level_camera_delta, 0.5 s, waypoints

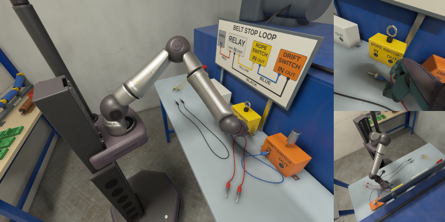R 269 608 541, -13 92 37, 94 0 33, 12, tips 17 28 106, 17 66 107, 6 43 74, -10 40 66, -22 39 60. Base. Camera 652, -7 62 78, 99 11 0

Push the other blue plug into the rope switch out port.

R500544532500501501501t500500500i500500500m500500500r500500500l500500500 B500500500
